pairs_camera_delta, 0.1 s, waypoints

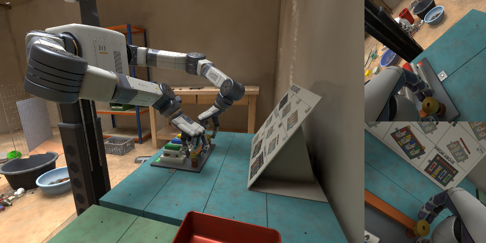R 42 108 685, 4 97 25, 93 5 -36, 28, tips 14 25 125, 24 67 126, 5 68 125, -10 42 56, -22 42 51. L 113 59 862, 5 97 25, 91 6 -42, 28, tips 16 -25 124, 24 -68 126, 6 -69 126, -10 -43 56, -22 -42 51. Base. Camera 1138, -5 -97 -25

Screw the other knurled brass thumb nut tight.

R: position x=+0 y=+0 z=-1 rotation rx=-1.1 ry=-23.3 rz=-6.0 grip=+2 thumb thumb_x=+0 thumb_y=+0 thumb_z=+0 index index_x=+0 index_y=+1 index_z=+0 middle middle_x=+0 middle_y=+0 middle_z=+0 ring ring_x=+0 ring_y=-1 ring_z=+3 little little_x=+0 little_y=-2 little_z=+3 | L: position x=+0 y=-1 z=+1 rotation rx=-1.6 ry=-27.9 rz=-7.3 grip=+2 thumb thumb_x=+0 thumb_y=+1 thumb_z=+0 index index_x=+0 index_y=-1 index_z=+0 middle middle_x=+0 middle_y=+0 middle_z=+0 ring ring_x=+0 ring_y=+0 ring_z=+1 little little_x=+1 little_y=+1 little_z=+0 | base forward=+0 left=+0 turn_left=+0.0
